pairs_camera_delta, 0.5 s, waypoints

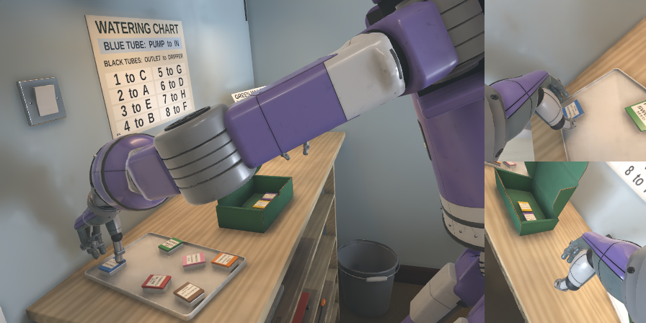R 176 -26 1152, 20 93 30, -97 23 -7, 46, tips 15 16 125, 24 77 125, 6 77 125, -10 41 66. L -286 198 749, 12 95 30, 84 6 -53, 51, tips 15 -14 124, 24 -80 125, 6 -80 125, -10 -41 66. Base. Camera 1241, -11 -95 -30

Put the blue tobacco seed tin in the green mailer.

R: position x=+0 y=+0 z=+0 grip=-1 thumb thumb_x=+0 thumb_y=+0 thumb_z=+0 index index_x=-1 index_y=+0 index_z=+0 middle middle_x=+0 middle_y=+1 middle_z=+0 ring ring_x=+0 ring_y=+0 ring_z=+0 | L: position x=+4 y=+14 z=+6 rotation rx=-0.1 ry=-0.5 rz=-0.2 grip=-9 thumb thumb_x=+0 thumb_y=-4 thumb_z=+0 index index_x=+0 index_y=+5 index_z=+0 middle middle_x=+0 middle_y=+5 middle_z=+0 ring ring_x=+0 ring_y=+0 ring_z=-1 | base forward=+0 left=+0 turn_left=+0.0
